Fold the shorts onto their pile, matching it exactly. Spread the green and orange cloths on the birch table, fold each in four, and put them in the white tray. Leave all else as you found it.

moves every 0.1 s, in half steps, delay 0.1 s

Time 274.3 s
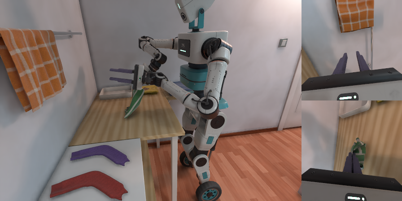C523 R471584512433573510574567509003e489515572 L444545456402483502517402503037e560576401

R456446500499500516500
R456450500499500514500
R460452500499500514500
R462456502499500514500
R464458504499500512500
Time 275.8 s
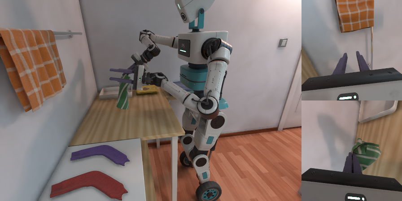C523 R452562513419558508558581507003e491504578 L445545456402483502517402503037e560576401

hold
hold
hold
hold
hold
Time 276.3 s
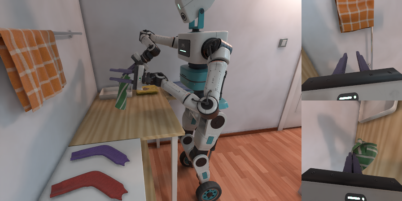C523 R452563513419558508558581507003e491504578 L445545456402483502517402503037e560576401

hold
hold
hold
hold
hold
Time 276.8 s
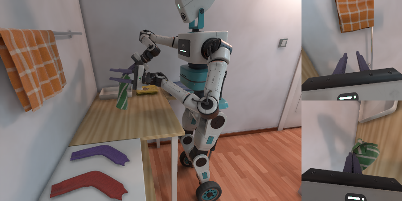C523 R452563512419558508558581507003e491504578 L445545456402483502517402503037e560576401

hold
hold
hold
hold
hold
